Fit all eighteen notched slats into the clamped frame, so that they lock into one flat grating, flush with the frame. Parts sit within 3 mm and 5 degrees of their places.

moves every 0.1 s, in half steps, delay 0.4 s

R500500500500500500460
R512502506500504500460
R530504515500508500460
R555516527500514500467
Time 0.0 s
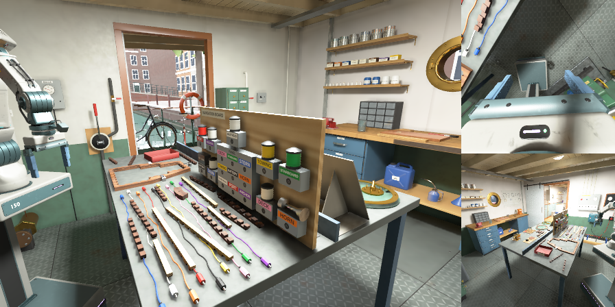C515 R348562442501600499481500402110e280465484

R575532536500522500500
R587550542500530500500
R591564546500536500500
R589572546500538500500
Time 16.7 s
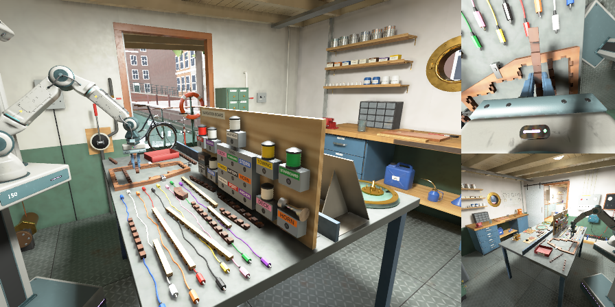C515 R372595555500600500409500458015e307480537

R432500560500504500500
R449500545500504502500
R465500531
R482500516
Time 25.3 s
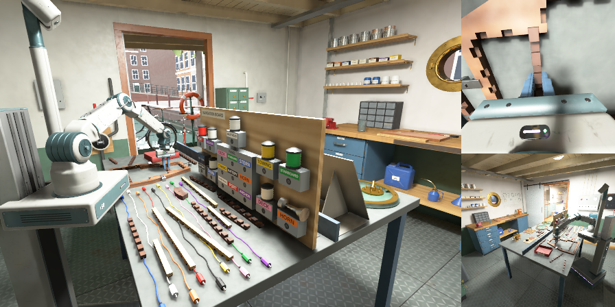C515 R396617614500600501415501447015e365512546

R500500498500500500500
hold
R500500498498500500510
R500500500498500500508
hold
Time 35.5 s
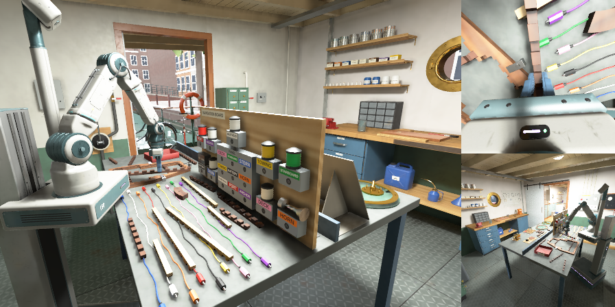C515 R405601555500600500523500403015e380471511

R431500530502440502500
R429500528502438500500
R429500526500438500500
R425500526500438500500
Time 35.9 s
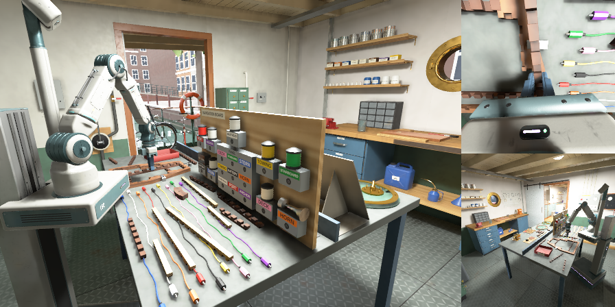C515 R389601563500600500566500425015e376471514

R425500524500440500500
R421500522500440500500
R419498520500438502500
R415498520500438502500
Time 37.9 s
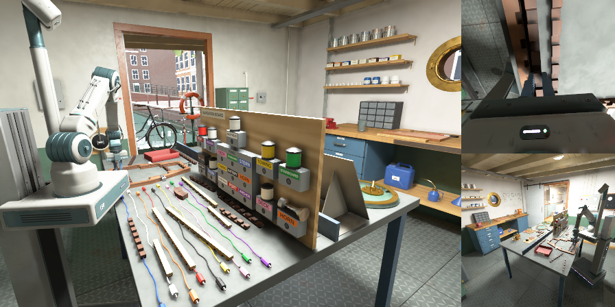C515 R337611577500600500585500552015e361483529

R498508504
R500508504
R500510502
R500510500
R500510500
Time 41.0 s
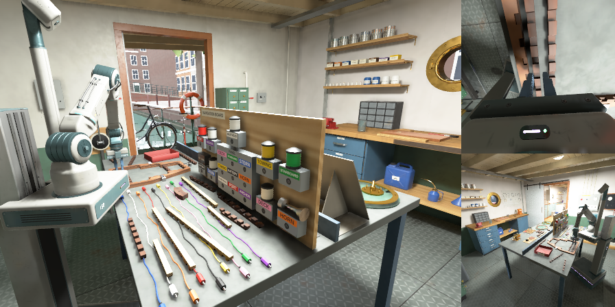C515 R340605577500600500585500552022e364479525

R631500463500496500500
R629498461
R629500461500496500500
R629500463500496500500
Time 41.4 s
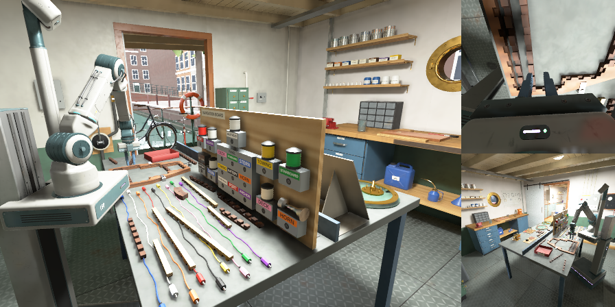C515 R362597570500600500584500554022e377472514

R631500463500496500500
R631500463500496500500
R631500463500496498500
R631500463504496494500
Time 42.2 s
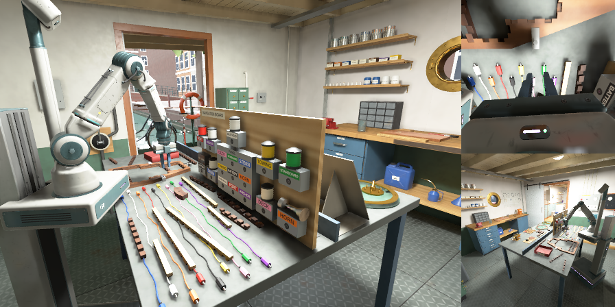C515 R414596556500600500581500559022e403473498

R603494475527498467500
R578500484517498478500
R548512493
R522516501502500496500
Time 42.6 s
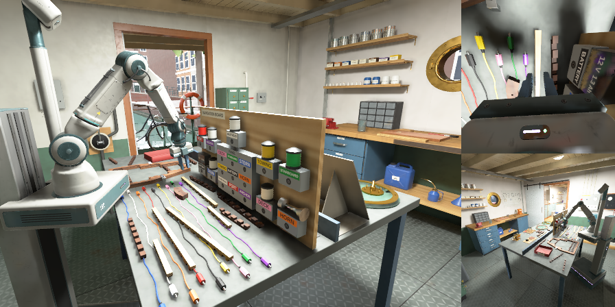C515 R445597548516598513577480560022e408472491

R510512502
R502506504
hold
hold
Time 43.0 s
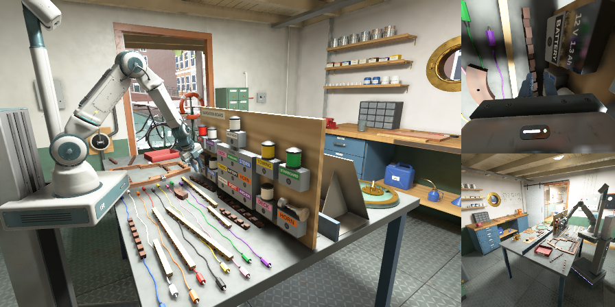C515 R461596545531592525572460557022e408473491

hold
R492508514
R485520530
R477538545500502500500
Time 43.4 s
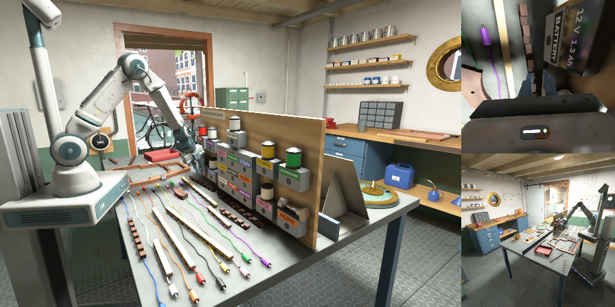C515 R463599545532591526571459557022e409474493

R477550549
R481556540
R489556522
R496546506
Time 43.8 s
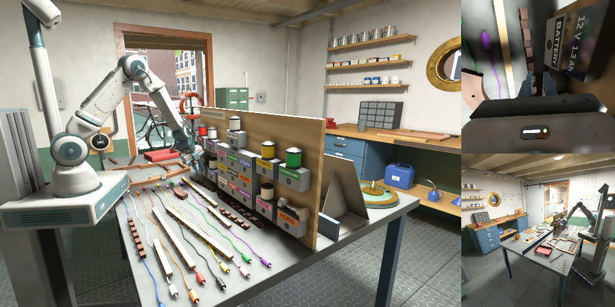C515 R462600547532591526571459557022e408475497

R498534502500502500500
R498522500
R500520500500500500478
R502508500
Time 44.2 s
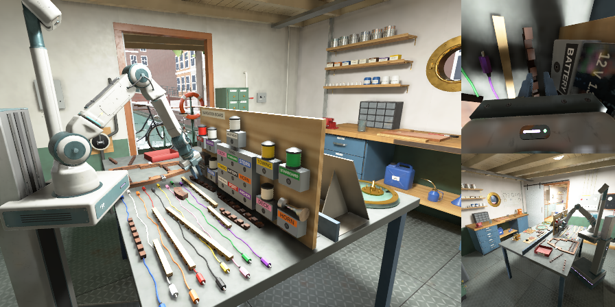C515 R457611556532591525572459557022e405483511

hold
hold
hold
hold
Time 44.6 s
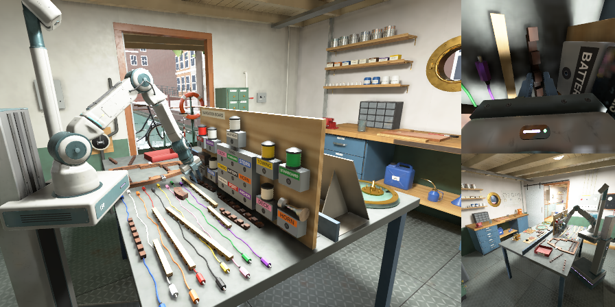C515 R457617557532591525572459556021e404487515

R500488498
R500476498
R496478498
R490490496
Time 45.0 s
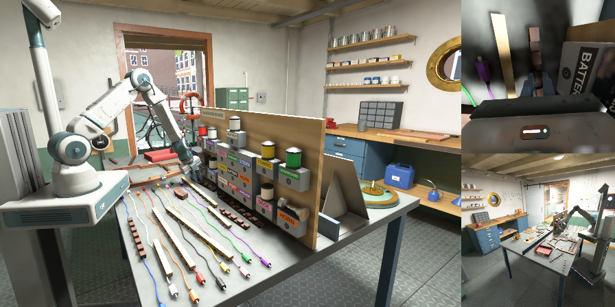C515 R457617556532591526572459556016e404486515

R486498494
R484494492
R488474494
R490452500498500500500
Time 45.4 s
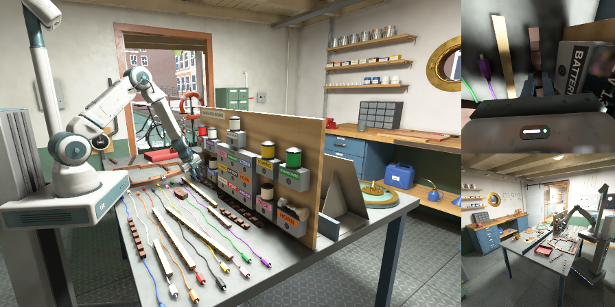C515 R457613556532591525572459556015e404484513

R464440511494500508500
R431444526488502516500
R407466546477504529500e521492467
R392488561469504541500
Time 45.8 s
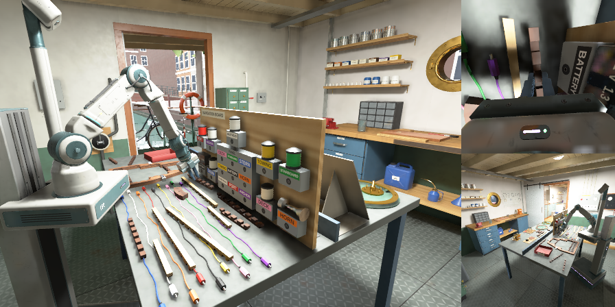C515 R454613555532591525572459556015e401482513

R384500569471504543500
R382500573477504533500
R380500573488504518500
R382502573496504506500
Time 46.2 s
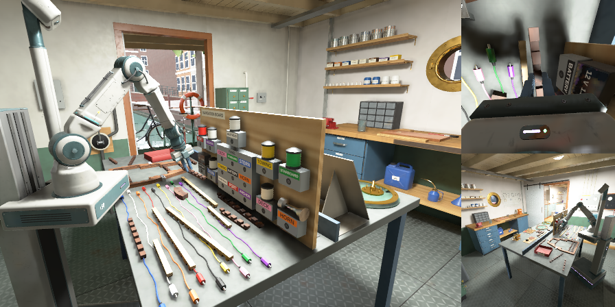C515 R442601560523596517576471558015e402475503

R384502573500504502500
R386500573502504500500
R386500573500504500500
R386500571500504500500
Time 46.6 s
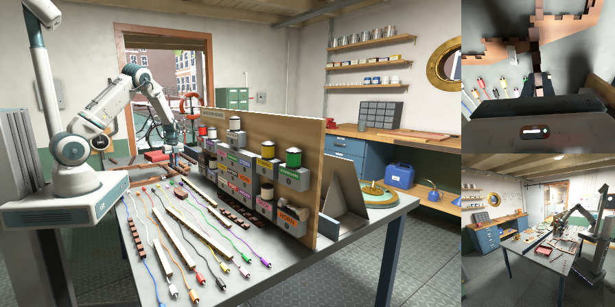C515 R418601574501600500582500558015e404482511

R386500573500504500500
R390502569500504500500
R402506562502504500500
R423512550
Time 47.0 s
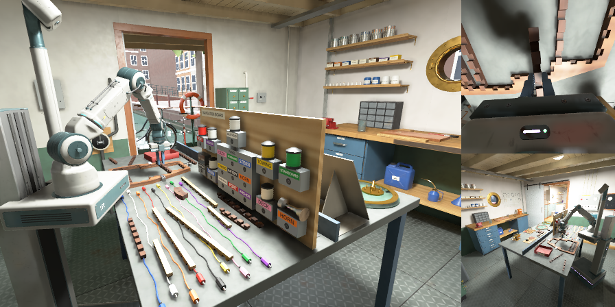C515 R394601589500600500583500555015e392485522

R457522527500502500500
R486530510
R500526500
R502516500
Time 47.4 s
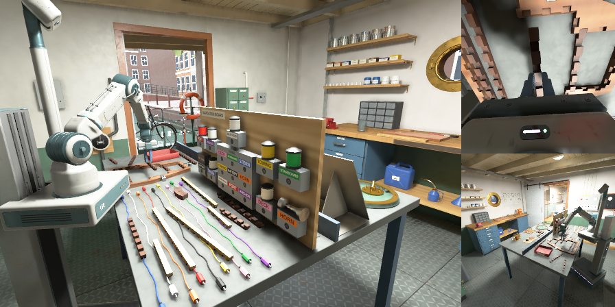C515 R371602603500600500585500553015e380492532

R500506500
hold
R500500498
hold
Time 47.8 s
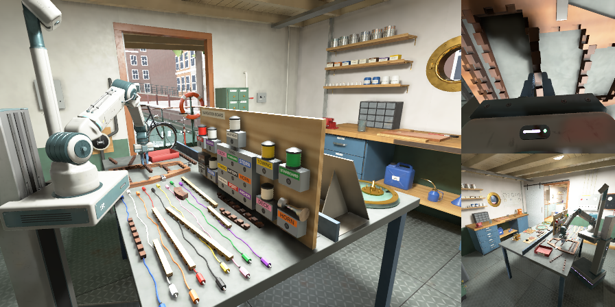C515 R366607607500600500585500552015e377497537

hold
hold
R502500500
R502504500
R502508500
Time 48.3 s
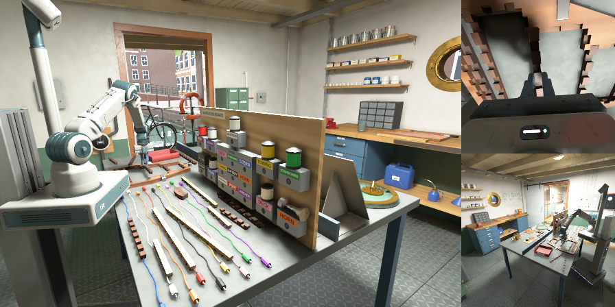C515 R365608607500600500585500552015e377497537

R502508500
R502508500
R502508500
R502508500
R500510500
R500510500
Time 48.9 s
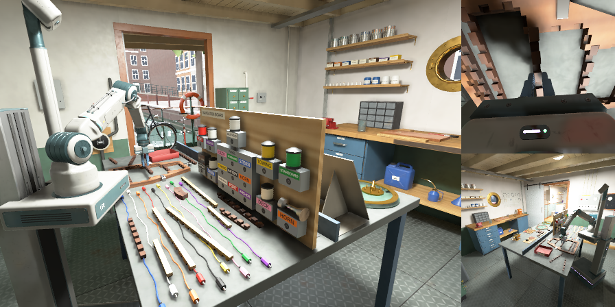C515 R366609607500600500585500552015e377498537

R500510500
R500508500
R500510500
R498510500
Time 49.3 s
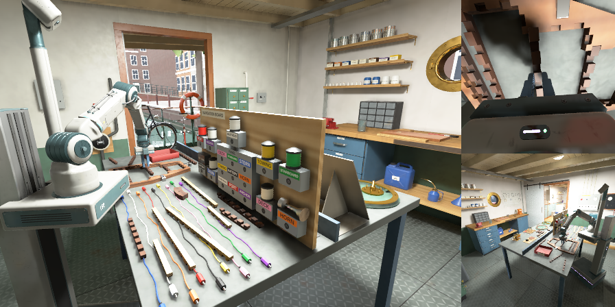C515 R366611607500600500585500552015e377499538

R500510500
R500510498
R500512500
R502512500
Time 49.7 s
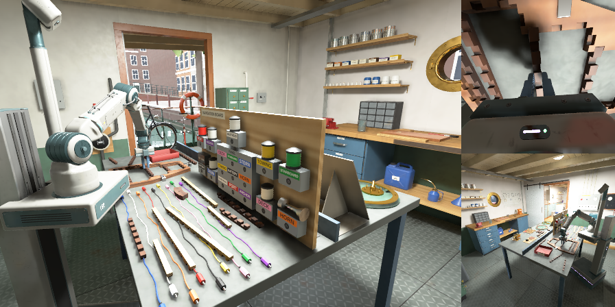C515 R366613607500600500585500552015e377500539

R502510500
R502508500
R500500500
hold
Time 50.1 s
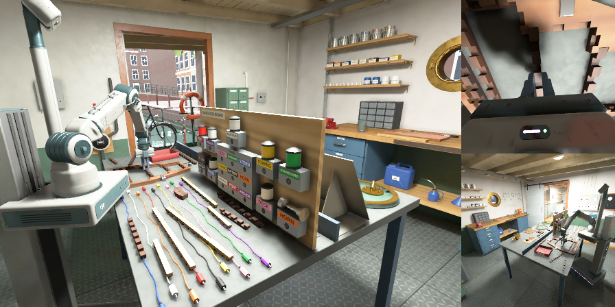C515 R366615607500600500585500552015e377502540

R502498500
hold
hold
hold
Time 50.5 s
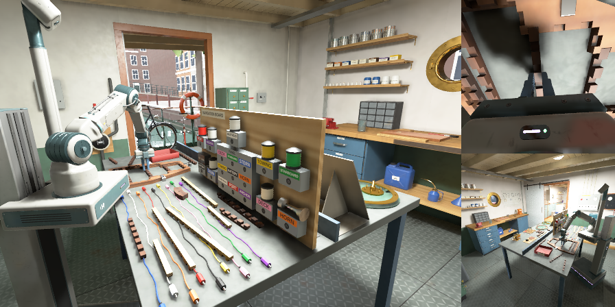C515 R366616607500600500585500552015e377502540

R502500500500500500510
R502500500500500500508
hold
hold
R500492500
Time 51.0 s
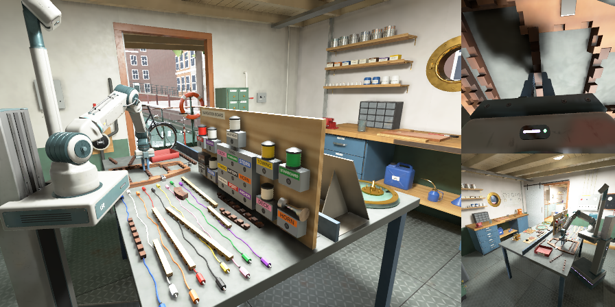C515 R366616607500600500585500552015e377502540

R500470500
R502444492500502500522
R511422474500510500500
R525416451500522500500
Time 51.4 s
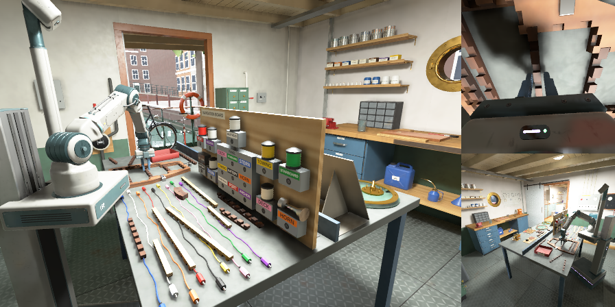C515 R366616607500600500585500552023e377502540

R542434419500534500500
R555460395500544498500
R563484384500550500500
R565494384498552500500
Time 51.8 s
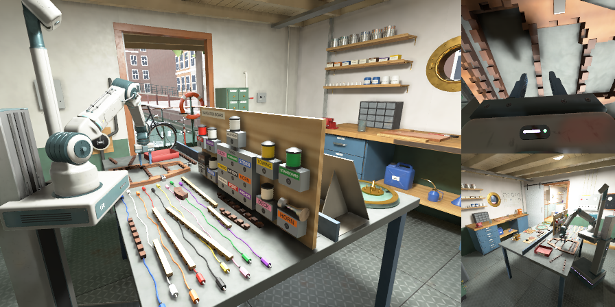C515 R367607605500600500587500550045e377495535

R567500384498552500500
R569500386498554500500
R571500388500556500500
R573498390500558500500
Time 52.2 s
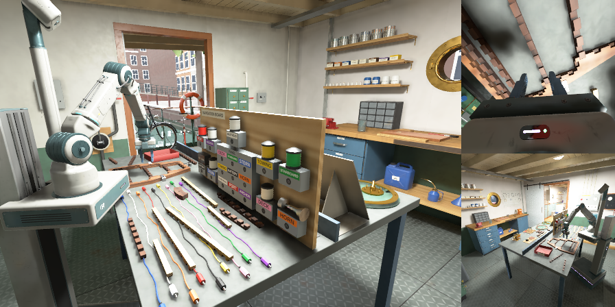C515 R379597583500600501598500518045e380479521

R575498392498558500500
R577500392498558500500
R581500394498560500500
R583500396498562500500
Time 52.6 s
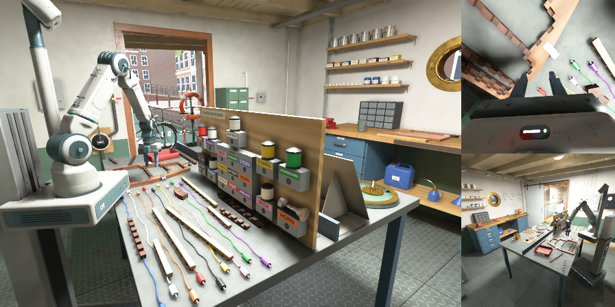C515 R392597563500600501599500484045e383469508

R582500400500562500500
R584500402500560498500
R586500402498560498500
R588500404498562500500
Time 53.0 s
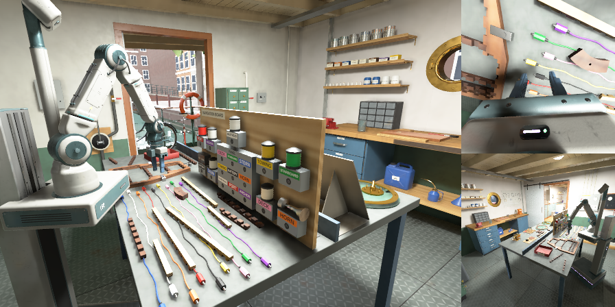C515 R408597540500600500584500445045e387465497

R590500406500562500500
R594500406500562500500
R594500408498560500500
R596500410498560500500
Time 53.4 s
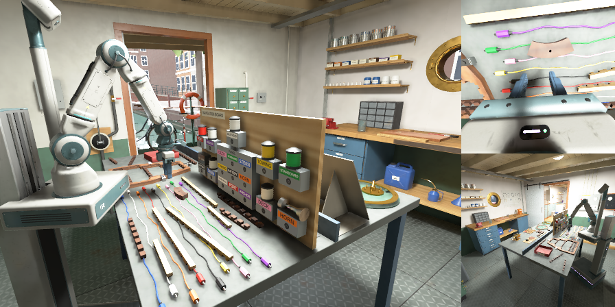C515 R428597517500600500547500412045e392463489

R598500414500558498500
R602500414500558498500
R602500416500556500500
R604500419498554500500
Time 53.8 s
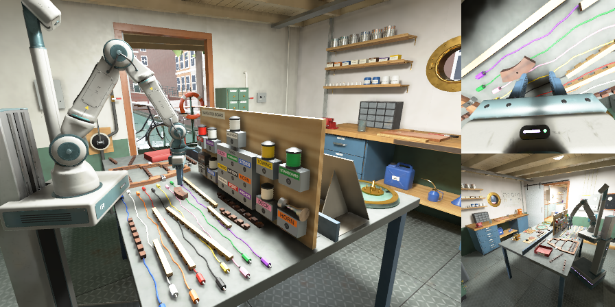C515 R448597498499600500505500400045e401465482

R606500421498554500500
R608502423500552498500
R608502425500548498500
R604500429500544500500
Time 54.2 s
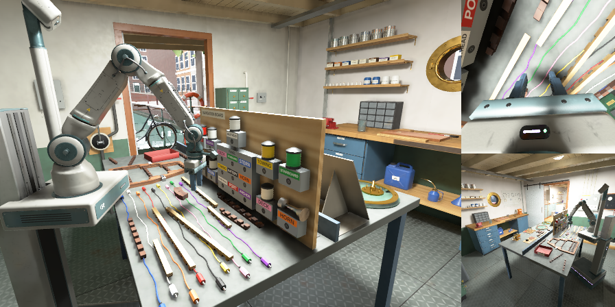C515 R466597483500600500469500405045e411470477

R592500440500538500500
R571504454500530498500
R545510471498518498500
R520514486498508498500
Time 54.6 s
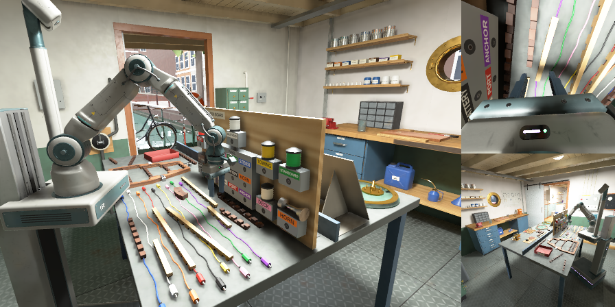C515 R491597465500600500434500425045e424480474

R506514496500502500500
R502510498
hold
hold
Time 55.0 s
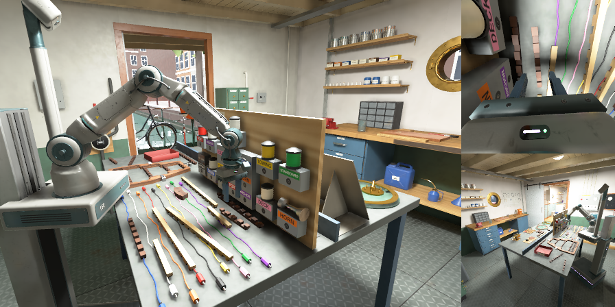C515 R504598457500600500421500438045e433489471

hold
hold
R500522498500500500487
R500544498
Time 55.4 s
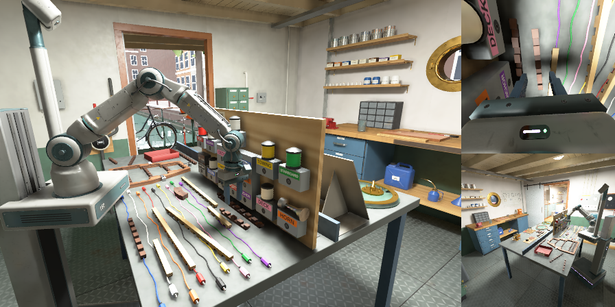C515 R505600456500600500421500439045e434491470

R500564496
R500568498
R500560498
R500544500
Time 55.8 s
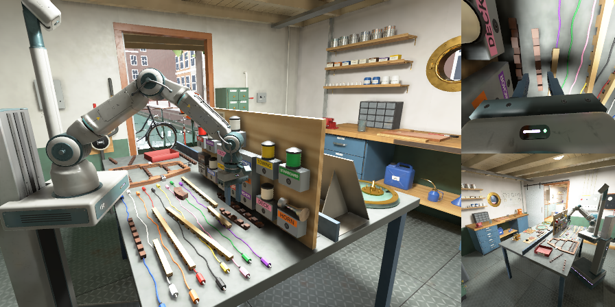C515 R505603456500600500421500439032e435492470

R500526500
R500516500
R500508498
hold
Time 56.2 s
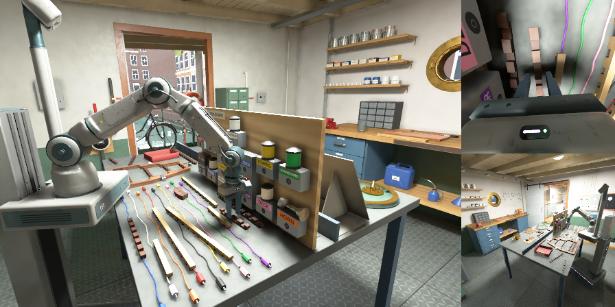C515 R505615456500600500421500439032e439499470

hold
R500500500500500500468
hold
hold
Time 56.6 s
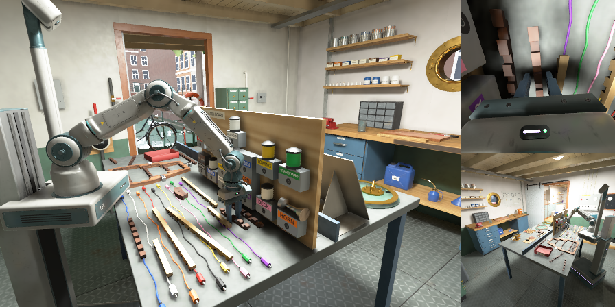C515 R505619456500600500421500439032e441502469

hold
hold
hold
R500474500
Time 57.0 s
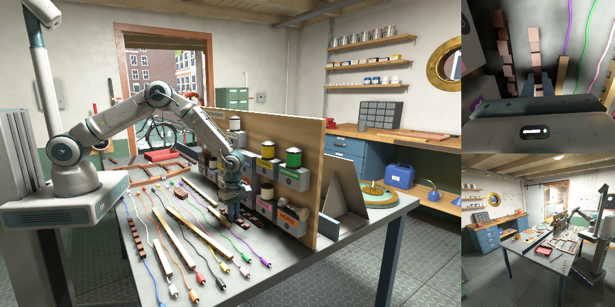C515 R505619455500600500421500439015e441502469

R496448504500498500500
R480422519500488498500e464442517
R457418539500476500500
R430438566500462500500
R412468584500454500500
R404492594500448500500
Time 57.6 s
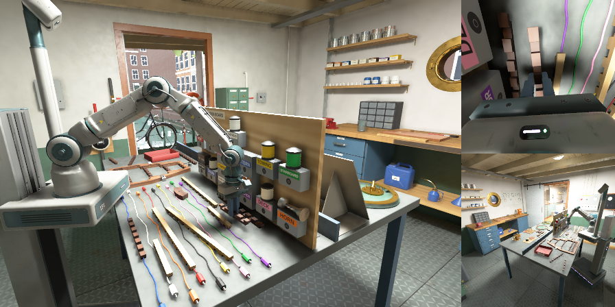C515 R505614456500600500421500439015e439498470

R406498598500444502500
R407500602500440502500
R409498602500440502500
R411500604500438500500
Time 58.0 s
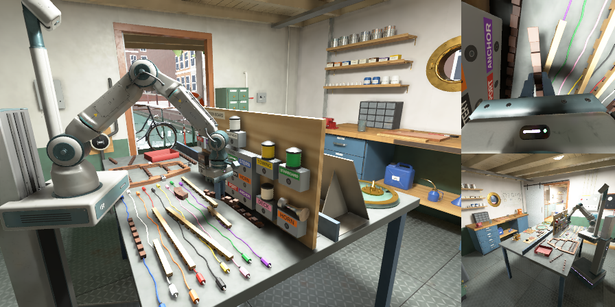C515 R490601470501600500441501419015e427484475

R413500604500438500500
R417500606500436500500
R421500606500436502500
R425500606500436502500
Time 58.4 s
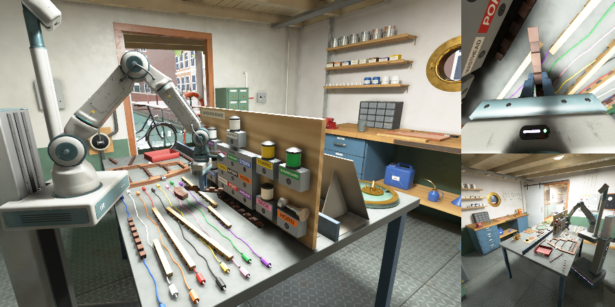C515 R470601491500600500480500402015e416475481

R429500606502438502500
R433498608502438500500
R435498608500438500500
R435500610500436500500
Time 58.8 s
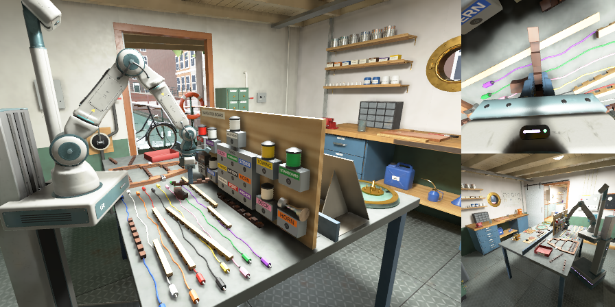C515 R453601513500600500526499403015e408472489

R437502612500436500500
R441500615502436500500
R443500617502438502500
R445500621502438502500
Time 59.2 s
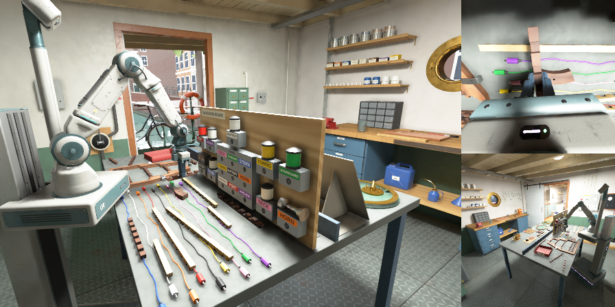C515 R439601535500600500565499424015e402472497

R447500623500436500500
R449500627500438500500
R451500627502440500500
R455502629502440500500
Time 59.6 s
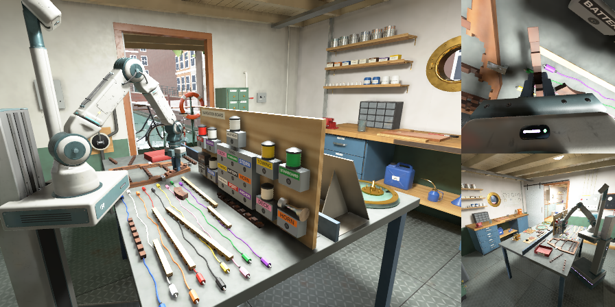C515 R428601556500600500590500456015e399476506

R457500629502442500500
R459500631500446500500
R463504625502450500500
R471522605502456500500
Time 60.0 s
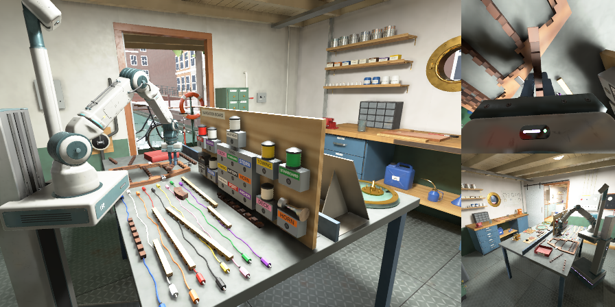C515 R417601582500600500600500499015e398485518

R482540578502466500500
R491546542502480500500
R498538516
R500524502
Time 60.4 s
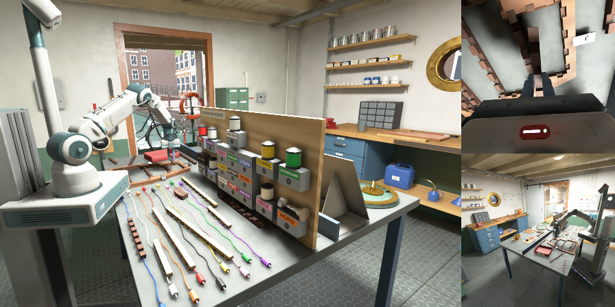C515 R407602611500600500591500542015e396501532

R502514498
R502508498
R502504498
hold
